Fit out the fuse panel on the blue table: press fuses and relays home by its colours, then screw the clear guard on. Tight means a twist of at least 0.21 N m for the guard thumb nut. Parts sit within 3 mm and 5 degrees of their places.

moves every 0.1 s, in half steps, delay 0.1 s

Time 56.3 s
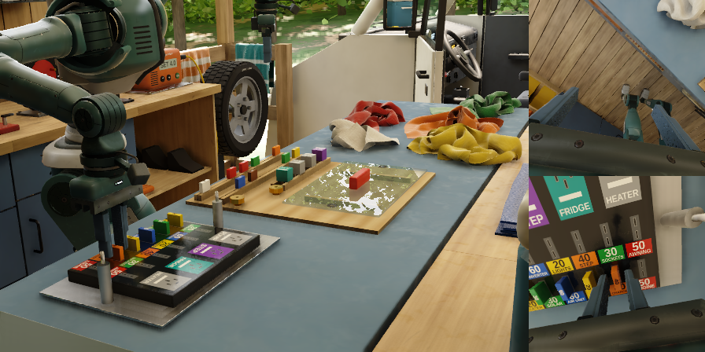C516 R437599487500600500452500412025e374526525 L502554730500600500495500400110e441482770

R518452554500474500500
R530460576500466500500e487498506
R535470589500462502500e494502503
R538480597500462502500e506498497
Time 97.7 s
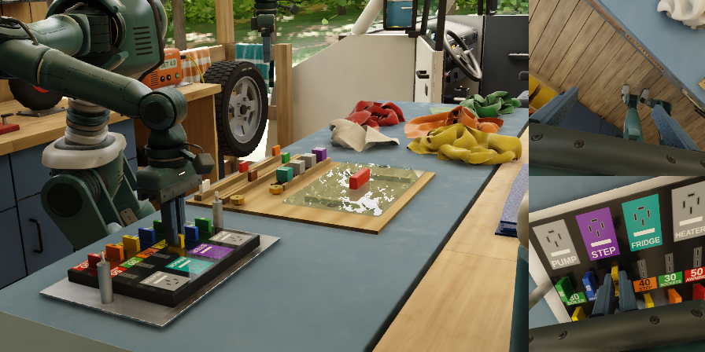C516 R460601497501600499451499413008e391522519 L501554730500600500495500400110e441483770

hold
hold
R498516502
R498500502
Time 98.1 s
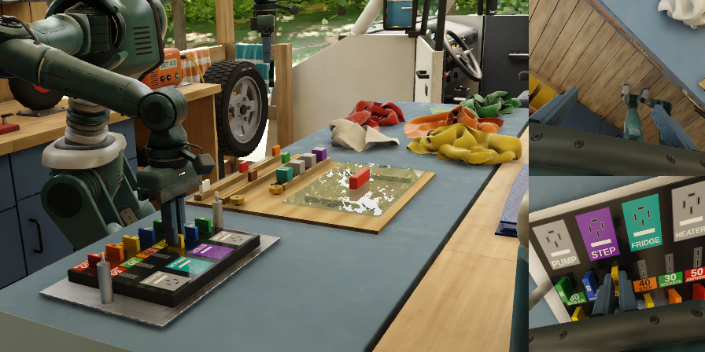C516 R460601497501600499451499413008e392522519 L501555731500600500495500400110e441483770

R498496502
hold
hold
hold
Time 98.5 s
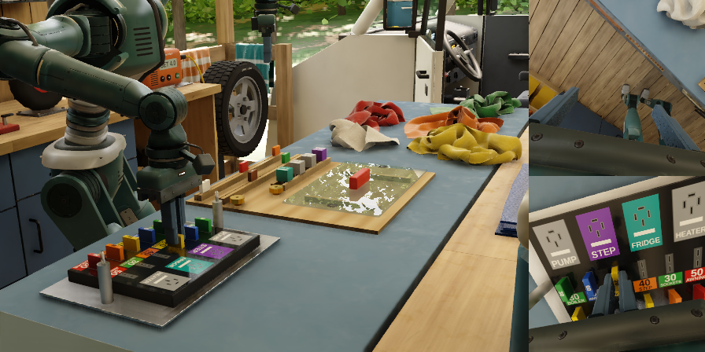C516 R460601497501600499451500413008e391522519 L502554730500600500495500400110e440483770

R498496502502500500517
hold
hold
hold
R502496500
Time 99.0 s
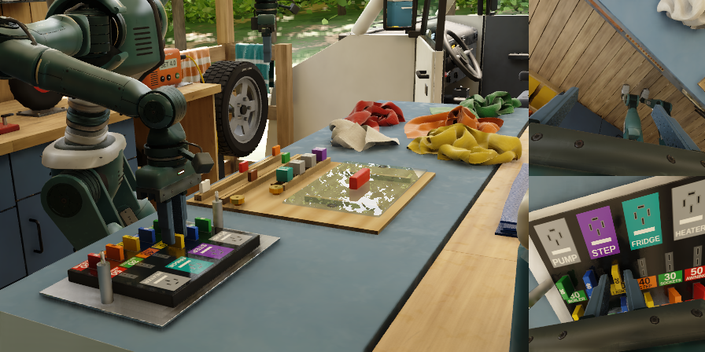C516 R459600497501600500451500413025e390522519 L501554730500600500495500400110e441483770

R500480500
R501460506500496500500
R510452533500488500500e491504504
R522454563500478502500e496510503
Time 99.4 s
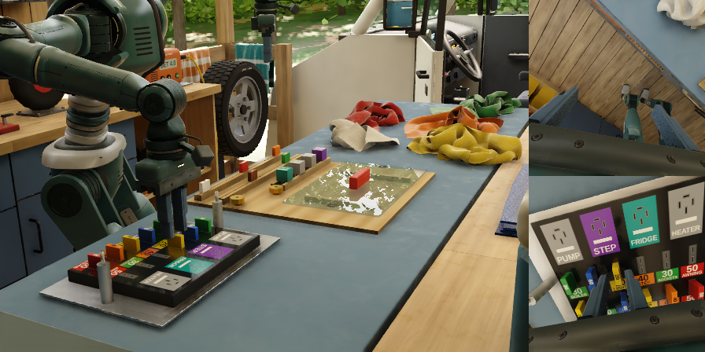C516 R460596498501600500452500412025e389522519 L502554730500600500495500400110e441483770

R530464588498470502500
R533474602498468500500
R534484608500468500500
R534486610502468502500
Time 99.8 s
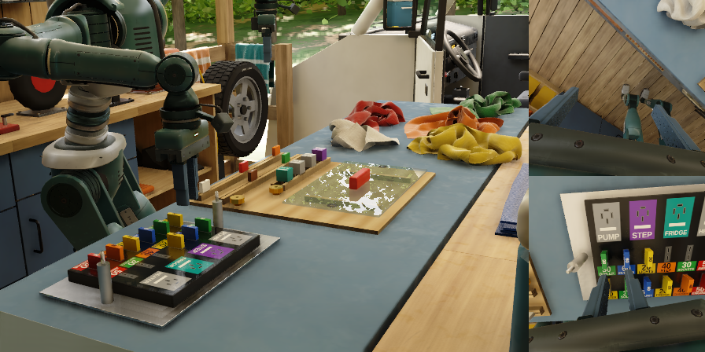C516 R465588514501600499470499405025e390523519 L502554730500600500495500400110e441483770

R534490610502468502500
R536492609500468500500
R534494610500468500500
R534496610500466500500
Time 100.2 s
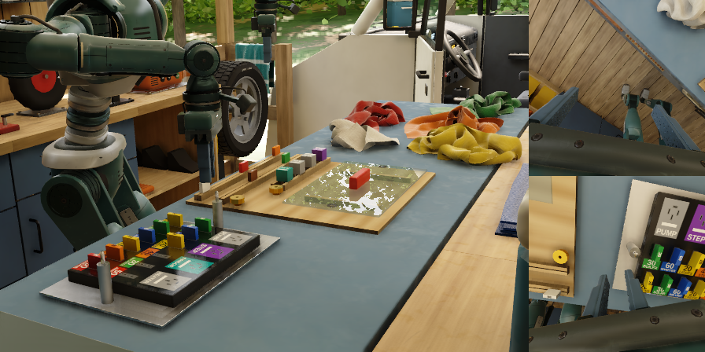C516 R472586537500600499493499400025e399522518 L502554730500600500495500400110e441483770

R536498609502466500500
R536498609502468500500
R536498609500468500500e602496512
R534500610500468500500e608492521
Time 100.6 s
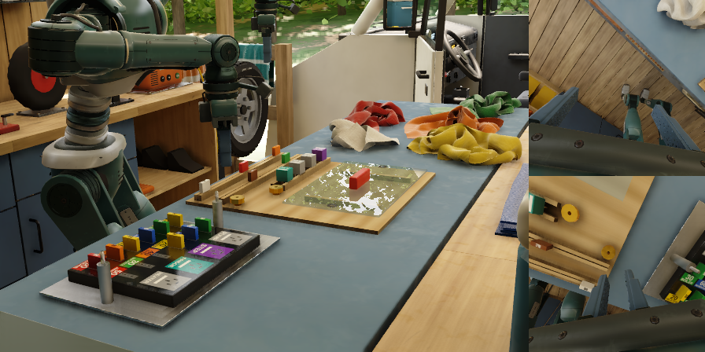C516 R478585561500600500517500401025e416522518 L501554730500600500495500400110e441483770

R536502609502468500500e607494529
R534504610502468500500e609500541
R536502609500468500500e609500551
R536502609500468500500e604500558
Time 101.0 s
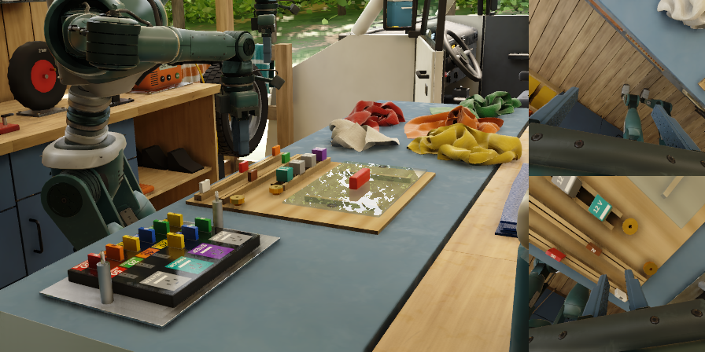C516 R485586584500600500539500408025e439521525 L501554730500600500495500400110e441483770

R536506609502468500500e600502567
R534508610502468500500e589504575
R534510610502468500500e584506580
R534512610502468500500
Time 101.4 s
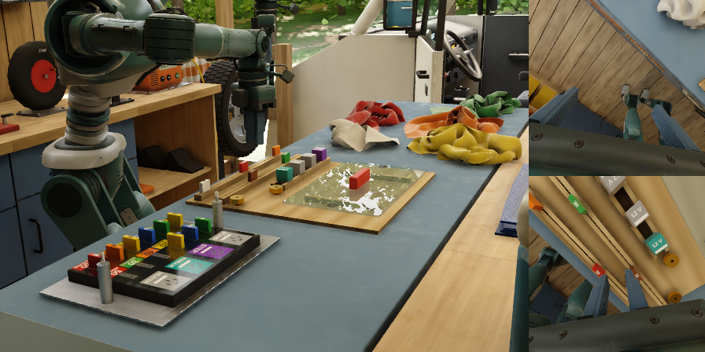C516 R492587607500600500560500420025e460522539 L502554730500600500495500400110e441483770

R534516610500468500500
R534518608500468500500
R531522604502468500500
R530528596502470500500
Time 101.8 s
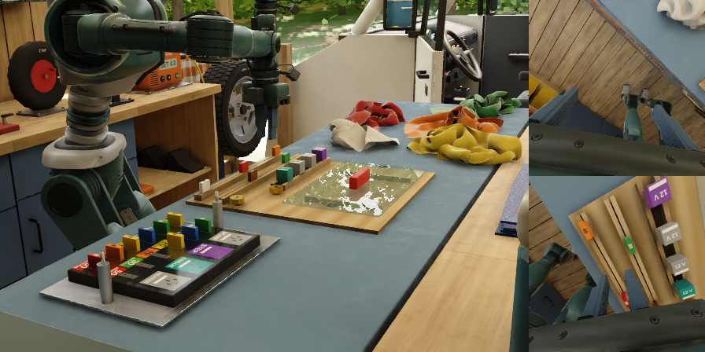C516 R499590630499600500577500436025e475524559 L502554730500600500495500400110e441483770

R523532571502476500500
R514532542500482500500
R507522517
hold
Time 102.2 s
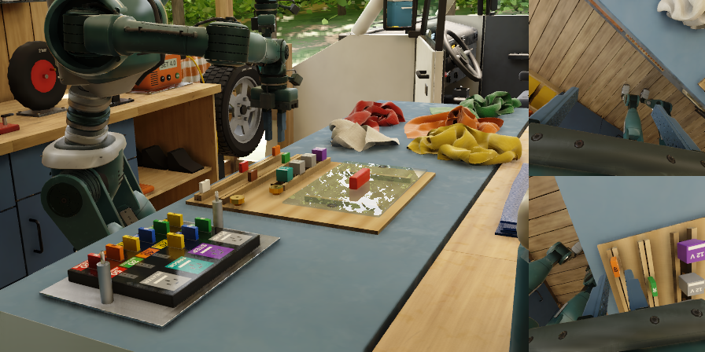C516 R503596645499600500587501451025e481528574 L502554730500600500495500400110e441483770

hold
hold
hold
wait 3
R498510500500500498500
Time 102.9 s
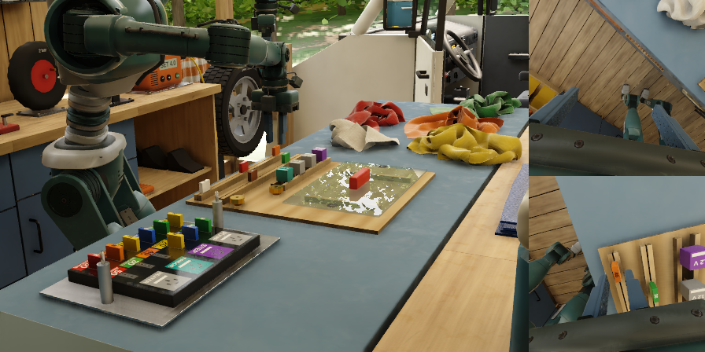C516 R504597646499600500587501452025e481529575 L502554730500600500495500400110e441483770

R498522500
R498530500
R502530502
R500520502
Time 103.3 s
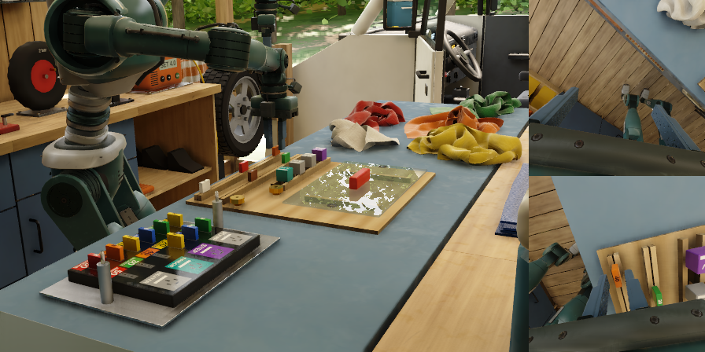C516 R503602646500600500587500451025e481531575 L502554730500600500495500400110e441483770

R500508500500498500500
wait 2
R500500500
R500500500500500500475
hold
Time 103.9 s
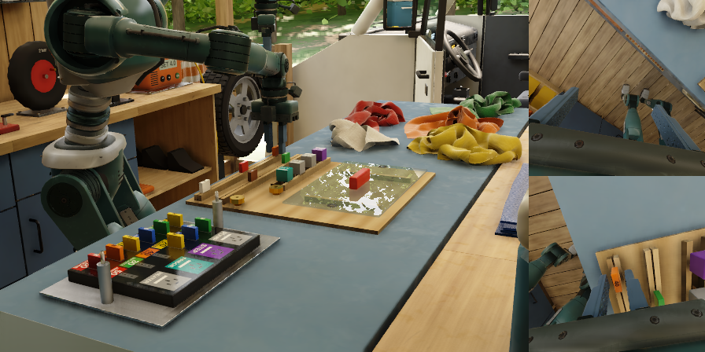C516 R504603646500600500588500452025e481532576 L502554730500600500495500400110e441483770

hold
hold
hold
hold
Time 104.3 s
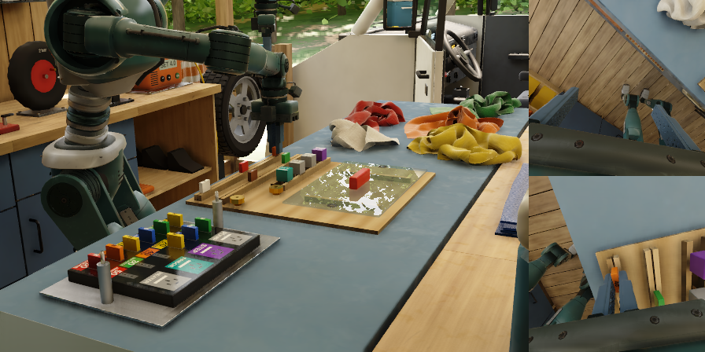C516 R504603646500600500588500452008e481532576 L502554730500600500495500400110e441483770

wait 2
R500488498500502500500
R497468492500504500500
R491454471500512500500
R481454438500520500500
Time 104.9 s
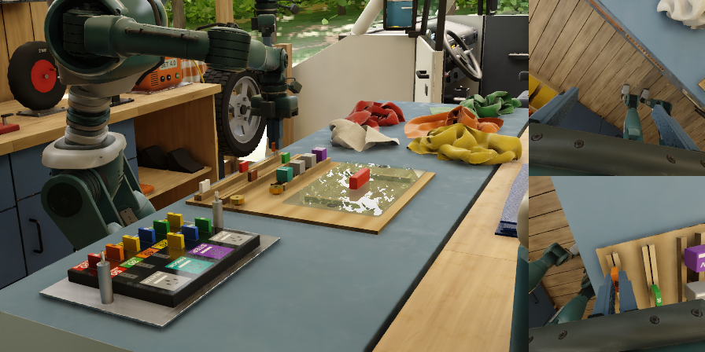C516 R503599645500600500587500450008e481530575 L502554730500600500495500400110e441483770

R472462414500526500500e468468414
R467470400500528500500
R464476395500530500500
R464480393500530502500
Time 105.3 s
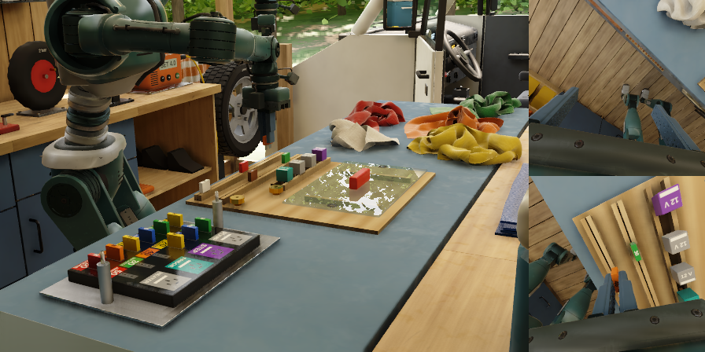C516 R498592627501600501576500435008e475525558 L502554730500600500495500400110e441483770

R464484395498530502500
R466486394498530500500
R466488394498530500500
R466490392500530500500
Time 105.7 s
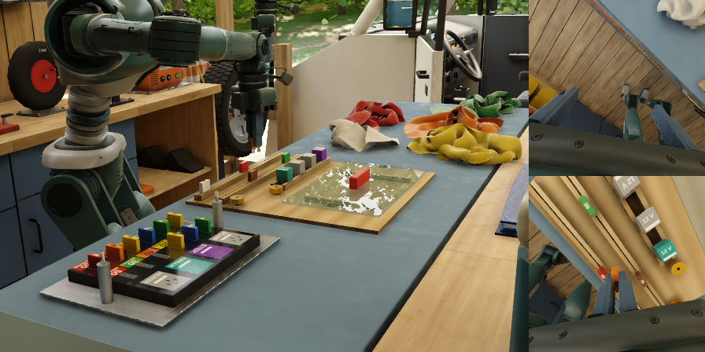C516 R491588604501600500560500420008e460523539 L502554730500600500495500400110e441483770

R464492393500528500500
R464492393500528500500
R464494393498530502500
R464496395498530502500
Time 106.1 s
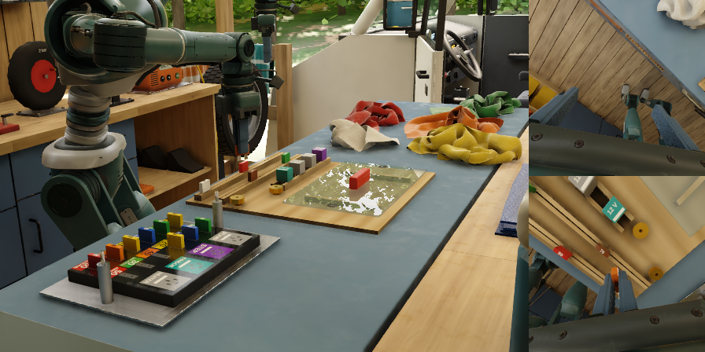C516 R484586582501600501542500409008e439522525 L501554730500600500495500400110e441483770

R464496393500530500500
R464496393500530500500
R464498393500530500500
R464500393498530500500
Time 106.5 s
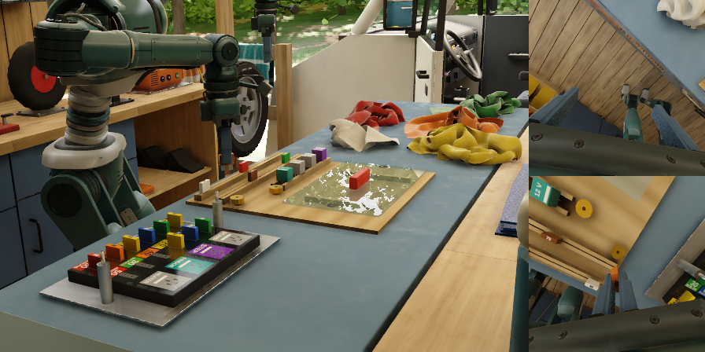C516 R477585559501600501521500402008e416522518 L501554730500600500495500400110e441483770

R464500393498530500500
R464500395500530502500e428502505
R464502395500530500500e436506508 Le500504502
R466504392500528500500e445506508 Le500494498
